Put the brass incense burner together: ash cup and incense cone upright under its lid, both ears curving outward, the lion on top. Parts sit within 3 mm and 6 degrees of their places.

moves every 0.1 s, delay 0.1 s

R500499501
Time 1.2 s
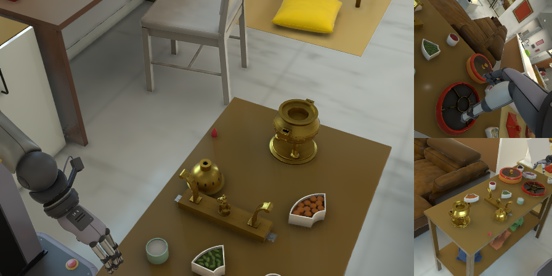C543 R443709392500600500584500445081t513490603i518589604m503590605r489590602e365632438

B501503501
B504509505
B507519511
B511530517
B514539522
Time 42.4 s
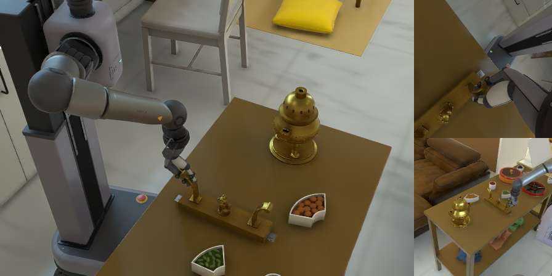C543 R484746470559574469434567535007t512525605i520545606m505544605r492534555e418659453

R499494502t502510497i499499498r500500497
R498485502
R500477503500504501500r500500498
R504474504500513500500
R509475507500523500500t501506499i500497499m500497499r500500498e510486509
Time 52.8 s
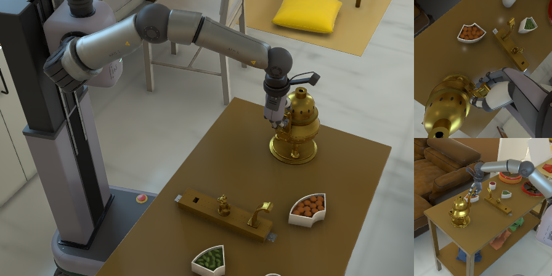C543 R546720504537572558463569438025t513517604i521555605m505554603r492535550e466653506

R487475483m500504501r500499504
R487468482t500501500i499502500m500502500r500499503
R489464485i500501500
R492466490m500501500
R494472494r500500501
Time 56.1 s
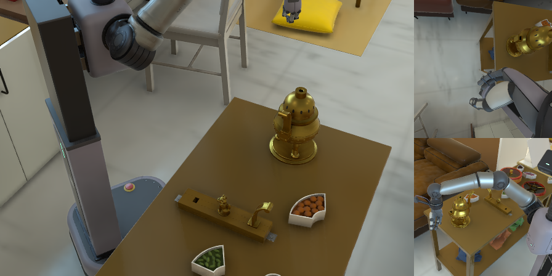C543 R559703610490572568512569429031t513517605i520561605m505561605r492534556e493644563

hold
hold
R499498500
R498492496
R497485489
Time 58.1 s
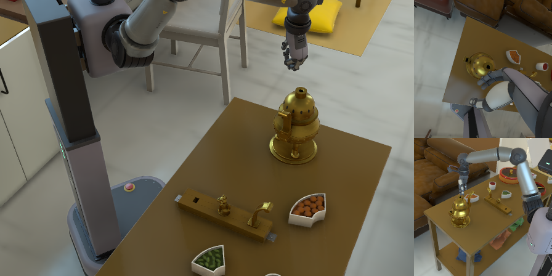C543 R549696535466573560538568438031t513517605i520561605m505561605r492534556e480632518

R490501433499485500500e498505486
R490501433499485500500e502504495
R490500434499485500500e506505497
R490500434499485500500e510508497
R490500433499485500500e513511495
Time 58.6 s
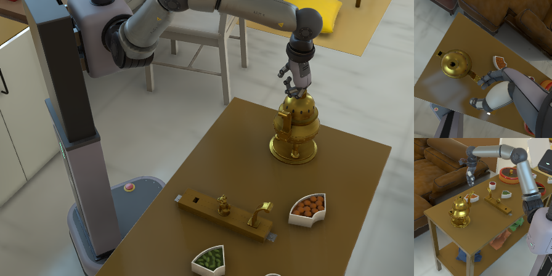C543 R545696505454573550550568447031t513517605i520561605m505561605r492534556e479635511

R490500433499486500500e516515493
R490500433499486500500e518520490
R489500433499486500500e520526485
R489501433499487499500e517533476
R490505434499488499500e515542467
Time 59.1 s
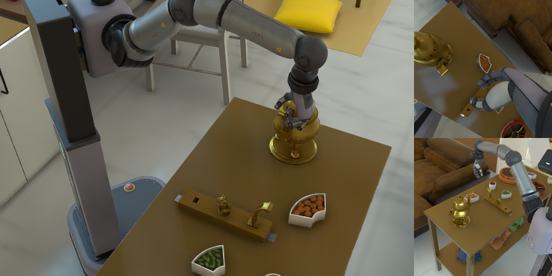C543 R540697475445574539560568458031t513517605i520561605m505561605r492534556e486642507

R489512436499489500500
R485522443499492500500
R482533453
R485546467
R491557477499499500500
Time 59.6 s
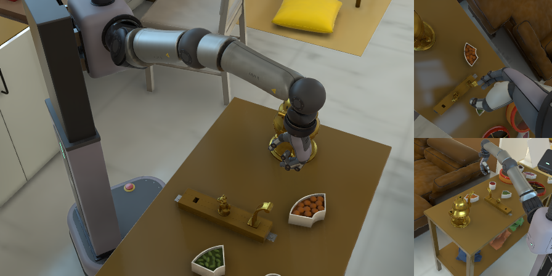C543 R534708448441574532566567465031t513517605i520561605m505561605r492534556e490662491

R498565486
R502567492
R501563497
R497556500
R491543504
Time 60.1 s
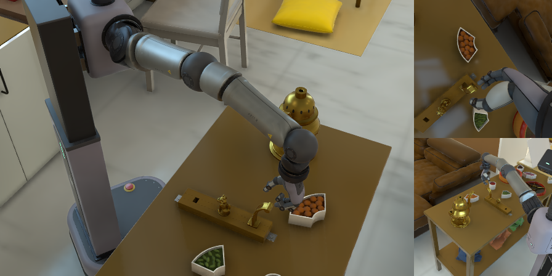C543 R534735443440574531565567466031t513517605i520561605m505561605r492534556e492674488

R486532508
R484522509
R485516509
R490509506
hold
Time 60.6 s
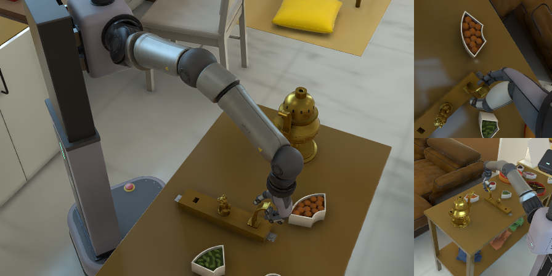C543 R528746446441574531566567466031t513517605i520561605m505561605r492534556e490669488

hold
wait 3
R500499502
R501499502
hold
R500499502
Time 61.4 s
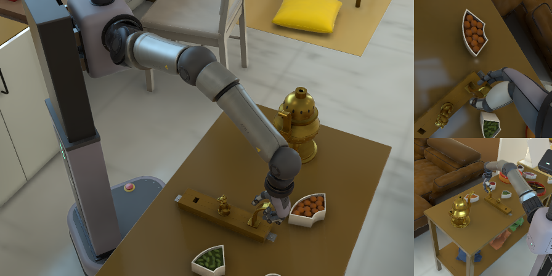C543 R529746446441574531566567465031t513517605i520561605m505561605r492534556e490669488

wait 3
Rt500505500i500496500m500496500
hold
Rt500505500i500496500m500496500
Rt500505500i500496500m500496500
Rt500504500i500496500m500496500
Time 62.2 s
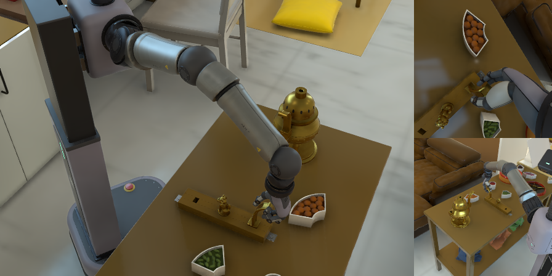C543 R529746447441574531566567466023t513522605i520557605m505557605r492534556e490669488

Rt500504500i500496500m500496500
Rt500504500i500496500m500496500
Rt500505500i500496500m500496500
Rt499500500i500495500m500496500
Rt500499500i500495500m500495500
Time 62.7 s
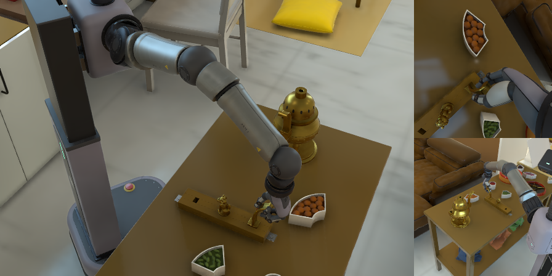C543 R529746447441574531566567466012t513527605i520551605m505551605r492534556e490669488

Ri500495500m500495500
Ri500495500m500495500
Ri500495500m500495500
Rt500505499i499499499m500500499
Rt500509497i499498498m500499498r500500498
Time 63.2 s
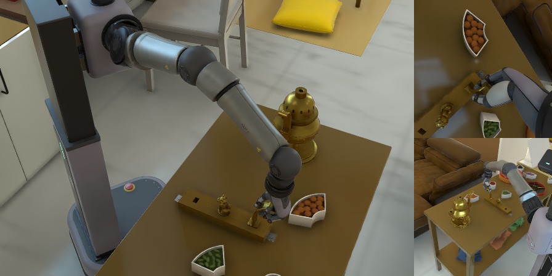C543 R529746447441574531566567465007t513525605i521545606m505545605r492534556e490669488

Rm500500499
R500494501t501508498i499497499m500497499r500500497
R500486501i499496499
R500473501500498500500i499495499m499495498r500500498
R499459502500495500500r500500498
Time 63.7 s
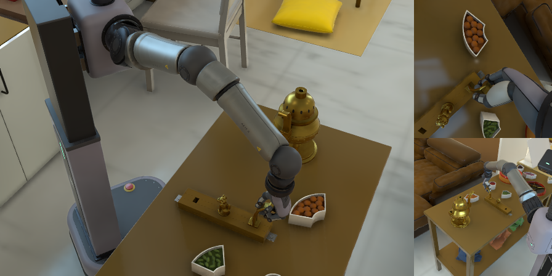C543 R529745447441574531566567466005t513529604i520546605m506546605r492534553e490668488

R500446504500492500500
R501438506500488500500m500496498r500500498e499475514
R503434509500486500500e500475516
R505433513500484500500
R507434519500483500500r500501499
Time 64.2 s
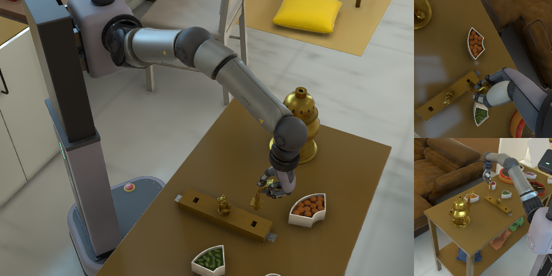C543 R529724448437574523570567474004t513528604i520545606m505545605r492534550e489658493

R509436524500483500500
R512440532500482500500
R516446539500482501500
R520456548500481501500
R523466555500481500500
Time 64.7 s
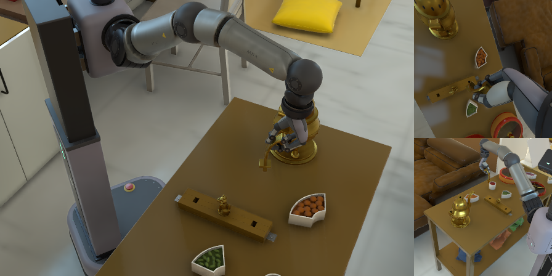C543 R535695459433574504574567495004t513528604i520545606m505545605r492535549e489646504

R525477560500480500500
R525485562500480500500
R526490563500480500500
R526492564501480500500
R526493564501480500500
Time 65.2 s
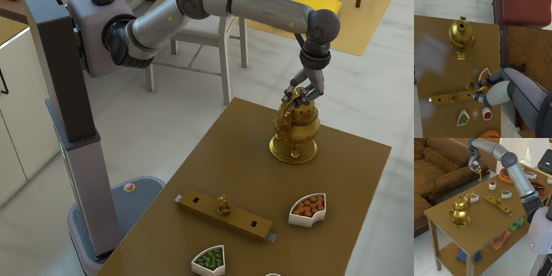C543 R544687482434574486573567515004t513528604i520545606m505545605r492535549e491641515

R526492564501480500500
R526492564500481499500
R525492563500481499500
R525494563500481500500
R524497563501481500500
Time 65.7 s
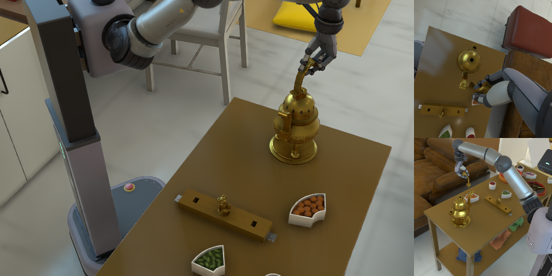C543 R558684511443574466564567538004t513528604i520545606m505545605r492535549e498644531

R524506561501482500500
R523516559501482500500
R520529552500483500500
R516542543500484500500
R511550532500485499500
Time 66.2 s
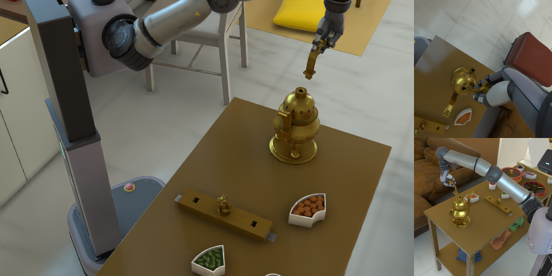C543 R567689534452574453552567553004t513528604i520545606m505545605r492535549e505653540

R506553521501487499500
R501547511501489499500
R499537505500492500500
R498524502500494500500
hold
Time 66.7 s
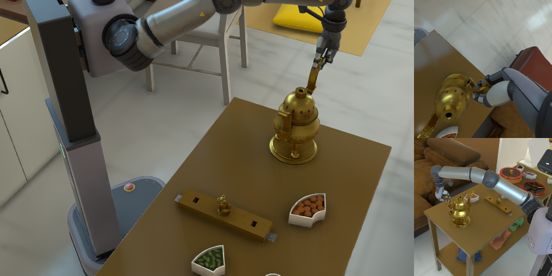C543 R571710543462574445542567562004t513528604i520545606m505545605r492535549e507657546

hold
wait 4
R498498500
hold
hold
R498498500
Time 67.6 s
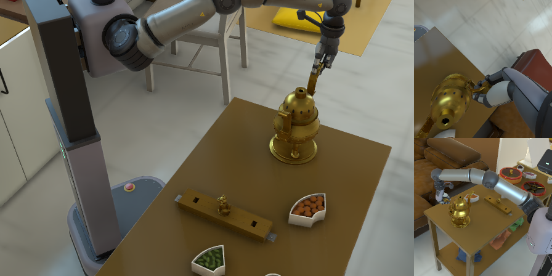C543 R571714543464574444540567563004t513528604i520545606m505545605r492535549e507657546

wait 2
R498501501499501499500
R498503501498502499500
R498506501498503499500
R498507501498502499500
R498508501
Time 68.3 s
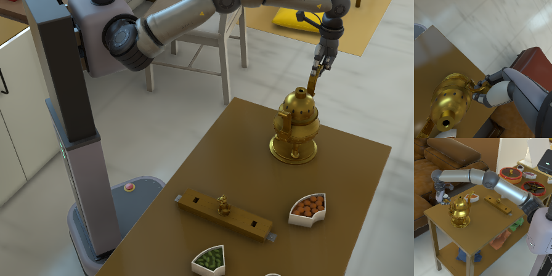C543 R571716543463574444542568561004t513528604i520545606m505545605r492535549e506657547

R499508501
hold
hold
hold
Rm500498499
R498501499
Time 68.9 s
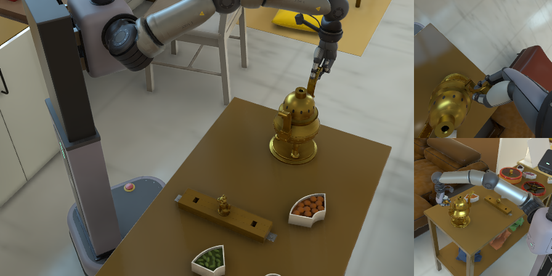C543 R571718543463574443542568560004t513527605i520544605m505544605r492535549e507657547

hold
hold
R498503499500501499500t501511497i499496498m499497499
R498506499t502521493i498491496m499492497
R498509499t504531485i496486493m499487493
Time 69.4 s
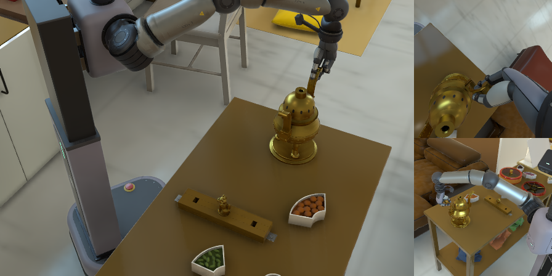C543 R571718543463574443543568560004t513527605i520544605m505545605r492535549e507657547

R498511498501501500500t505534483i496486493m499487492r500501499
R498513498
R498514497t505535482i495489494m499488493r500501498
R497516497500500501500t505534482
R498516497m499489494
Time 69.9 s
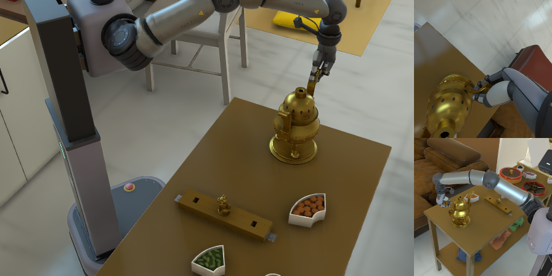C543 R571720543464575444544566560002t513527605i521541604m505543604r492536548e507657547

R497516497i495492496m498489494
R497516497i495491495m498488493
R497515496
R497515496
R498515495
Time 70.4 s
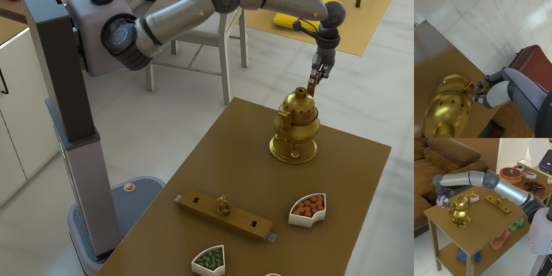C543 R571723543465575444545566560002t511525605i519538602m505541602r492536547e507658547

R498514495
R498511496
R498508496
R499505497
R499503497
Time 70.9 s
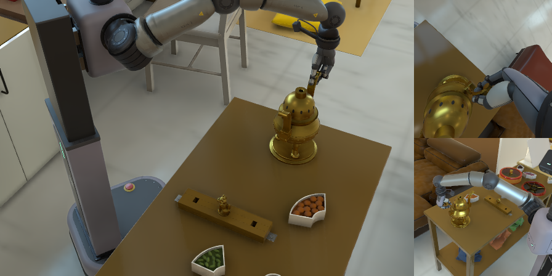C543 R571723543464575444544566560002t511524605i518537602m505540602r492536547e507658547

R499503497
Ri497491496
hold
R498504498
hold
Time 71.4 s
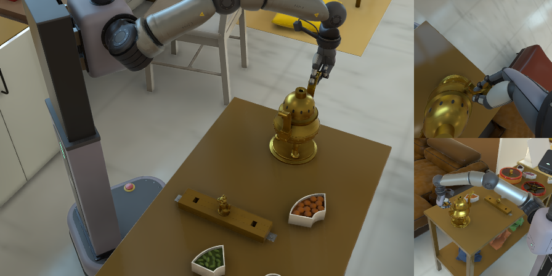C543 R571723543464575444544566560002t511525605i520538603m506541603r492536547e507658547

Rt504528490i496493496m498492495
R498501499500500500500t501510498i499498499m499497499
R498499500t500499500i501501500m500501500
R499497500t501498500i503502500m500502500
R499497500t501497499i501503500m500504500
R500495500t500496499i501504500m500505500
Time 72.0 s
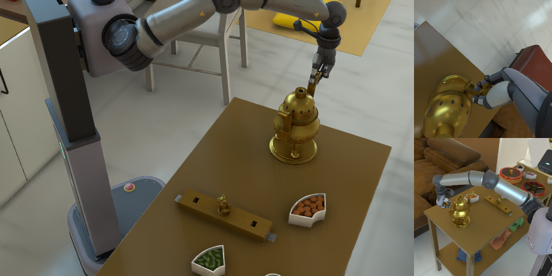C543 R571722543464575444544566560006t511522605i520540603m506543603r492536547e507657547

R501494501500500499500t501491499i501518501m500515501r500499504
R503489505t501492500i501521501m500517502
R505484511t501496501m499514502r500499504
R508473517t501500500i499508501r500499504
R508462520501500499500i498502501m499503500r500499504
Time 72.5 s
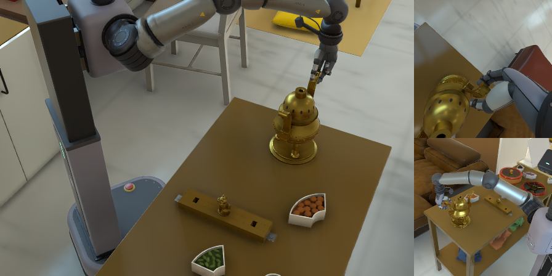C543 R572719544464575445545566560033t512514604i522560604m506560605r492535551e507658548

R503449515503500498500
R495439508504501497500i499500500m500501500
R488433501505501496500r500500501
R484433496506501496500
R485440486506500496500
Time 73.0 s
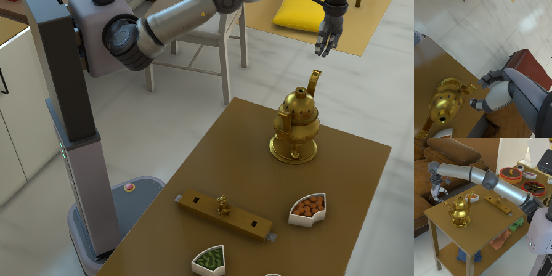C543 R573698550466578448547562563035t513516604i520563605m505563605r492534555e506656547

R487452475506500496500
R483473464506501496500
R477493458506501496500
R468509455507501496500
R463519453507500495500
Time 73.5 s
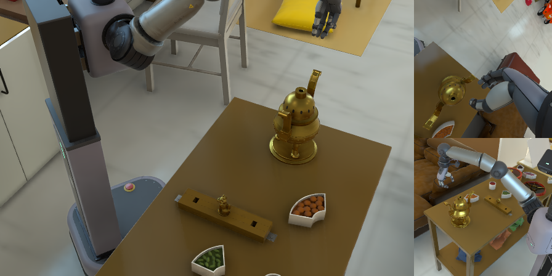C543 R566681537471585457552552568035t513516604i520563605m505563605r492534555e493638535

R461525453507500495500e456472462
R461528452507500495500e459480462
R462529453507500495500e463486468
R462530454508501495500e469488479
R461530453508501495500e477490495
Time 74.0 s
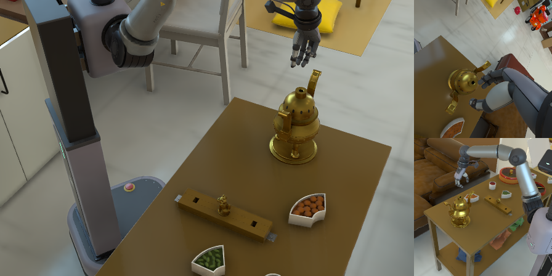C543 R550693516478592467555540573035t513516604i520563605m505563605r492534555e476629520

R461529453507501495500e485492503
R462528453507501494500e492496503
R463528453507501494500e497500497
R463529452507500495500e501503489
R462530452507500495500e503507483
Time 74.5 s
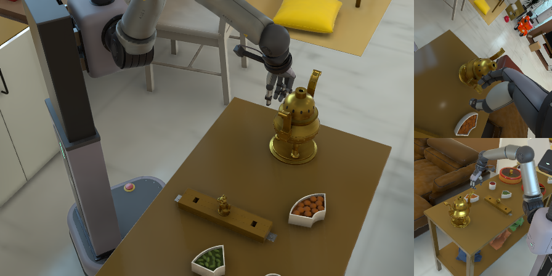C543 R534706496485597479559526576035t513516604i520563605m505563605r492534555e471627519

R462530452506500495500e505510478
R462530453506500495500e506513474
R463531454506500495500e509517470
R464534455506500496500e514523468
R467539458506501496500e519529468
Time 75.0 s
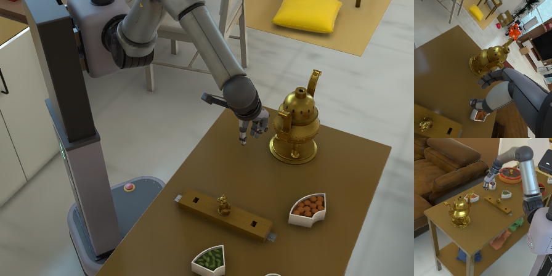C543 R518719475493599489561513578035t513516604i520563605m505563605r492534555e474633508

R470544461506500496500e523536468
R475550468505500496500e526542468
R480555474504500496500e527548470
R486554484503501497500e525547476
R492549491502501498500e522543483
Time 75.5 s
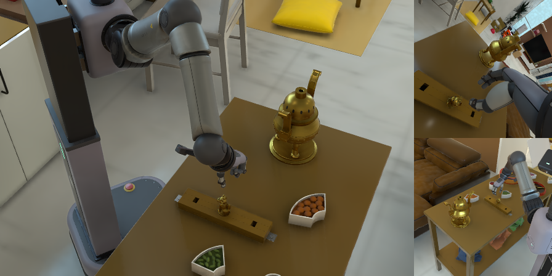C543 R508738461498600498562503579035t513516604i520563605m505563605r492534555e483647497

R497541497e515534487
R499534500e508526489
R500527501
R500522502
R500515502
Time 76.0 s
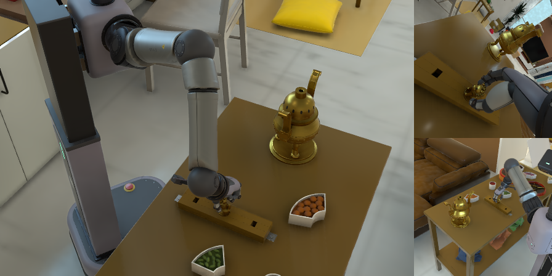C543 R506756458500600500562500578035t513516604i520563605m505563605r492534555e489661491

hold
hold
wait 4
R501500501
hold
hold
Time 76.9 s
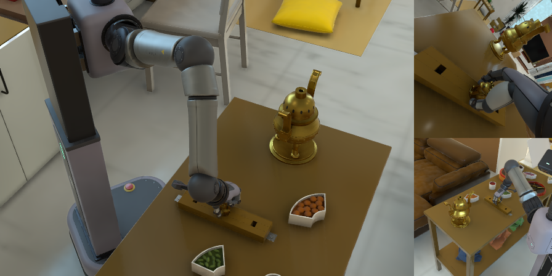C543 R506760458500600499562500578035t513516604i520563605m505563605r492534555e488663489

hold
R500498502t500501500i500499500m500499500
R501497502501499500500t500504500i500495500m500495500
hold
Rt500504500i500495500m500495500
Rt500503500i500495500m500495500
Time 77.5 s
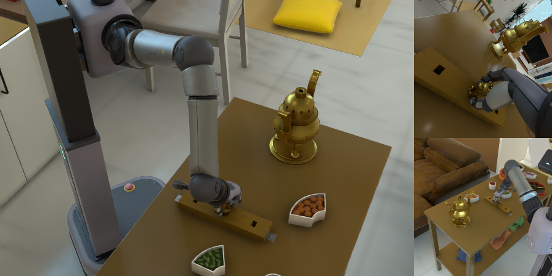C543 R507759459500600500562500579028t513518604i520559605m505559605r492534555e488663489

Rt500503500i500495500m500495500
Rt500498500i500495500m500495500
Ri500495500m500495500
Ri500495500m500501500
Ri500495500m500501500
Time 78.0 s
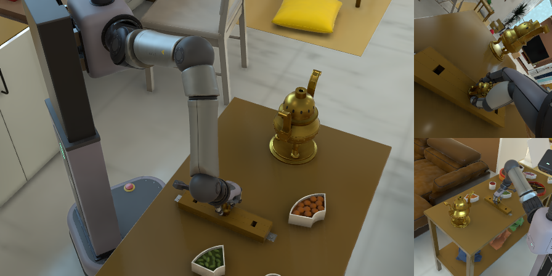C543 R507759459500600500562500579021t513519604i520552605m505553605r492534555e488663489

Ri500495500m500502500
hold
Rt500505500i499498499m500497499
Rt500507499r500500498
hold
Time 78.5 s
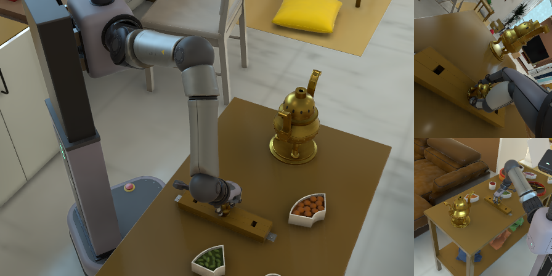C543 R507759459500600500562500579019t513518604i520548606m505553605r492534555e488663489

Rt501506499i500496499m500497499r500500497
Rt501507499i499495498
R500498501t501508499i499494498m500496499r500500498
R500490501t501509498r500500498
R500479501r500500498
R500464502r500500498
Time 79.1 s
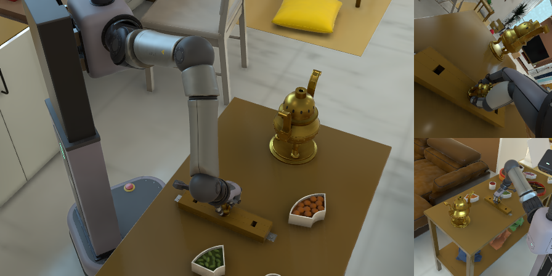C543 R507758458500600500562500579017t513520604i520548605m505551605r492534551e489662490

R500450503500501500500r500500498
R503439506t501510498m499496498r500500498
R506434509500502500500t501511498i499494498m499495498r500501498e500467530
R511433515t501513497i499493497e500467534
R515435520500502500500m500495498e500469537
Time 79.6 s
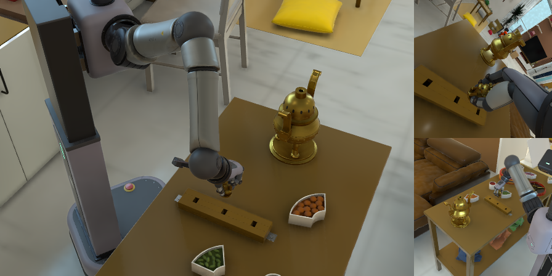C543 R508738460500600500563500578017t513520604i520548605m505551605r492534548e488651498

R521439527r499501499e499471540
R526445533500501500500i498494498e500475542
R532454541500501500500e501480544
R536462546500502500500e502484545
R539470550e502489544
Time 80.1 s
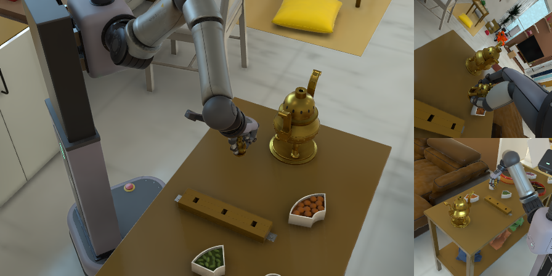C543 R517713471500600500564500576016t513520604i520548605m505551605r491536547e488638516

R541475552500502500500e503492543
R542479553e503496541
R542481553501502500500e503498539
R542481553e502501537
R542482553500502499500e502503535
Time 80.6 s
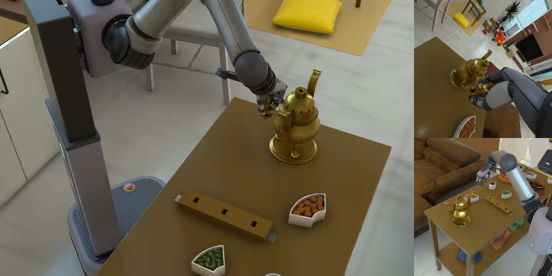C543 R537702496500600500567500574016t513520604i520548605m505551605r491536547e489635539

R542484554e502505533
R541489554500501499500e504508530
R539498550501501500500e507511525
R534509544501501500500
R523518530
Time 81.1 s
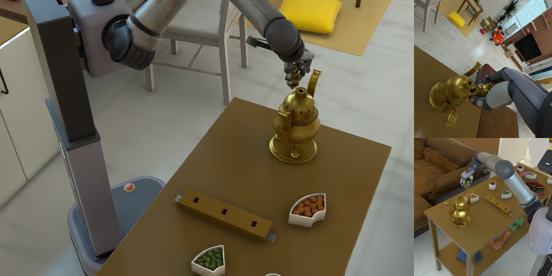C543 R553697516500600500568500573016t513520604i520548605m505551605r491536547e491638550

R512520517500501499500
R504514507
R500507502
hold
hold
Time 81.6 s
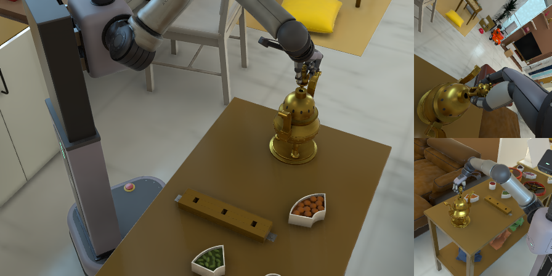C543 R560704524500600500569500573016t513520604i520548605m505551605r491536547e493641553

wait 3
R498498501
R497497500
hold
hold
Rt500512497i499494498
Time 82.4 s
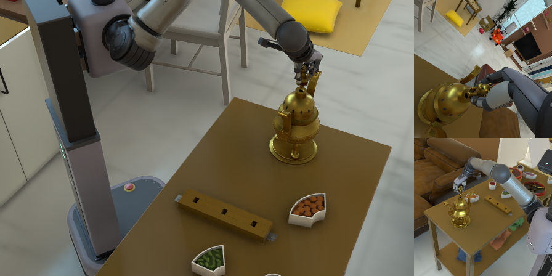C543 R559704524501600500569499572016t513520604i520548605m505551605r491536547e493641553

R499499501
hold
R499500502500499501500
R500502502499499502500
R500505503498498502500
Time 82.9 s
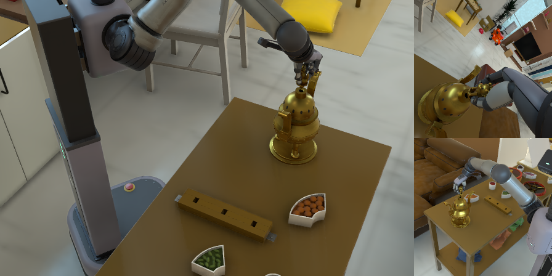C543 R559705524500600500569500573016t512520604i520548605m505551605r491536547e493641553

R501508503498498502500
R500509503
R499509501
R499507501e504505502
hold
